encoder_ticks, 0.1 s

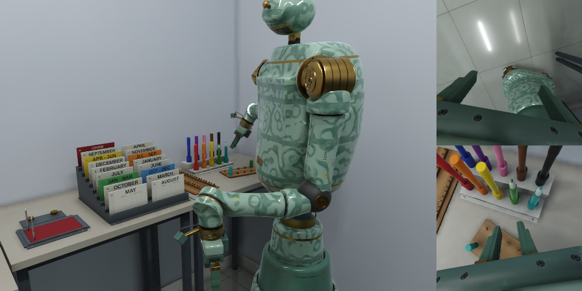R joints -46 14 68 115 83 -82 4, 97 -615 930, 44 -24 -87, -48 -88 0, 28. L joints 2 -1 2 98 39 -119 38, 355 247 775, 0 0 -100, 0 -100 0, 110. Torso joints 413. Base. Camera 474 1032 1321, -17 -96 -23, -98 18 -1
1526,2202,2820,3351,2998,1119,2093,28,2076,2038,2070,3161,2496,696,2483,110,413,0,0,2048

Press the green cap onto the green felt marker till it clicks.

1513,2138,2840,3318,3021,1152,1979,28,2076,2037,2070,3162,2496,695,2483,110,412,0,0,2048
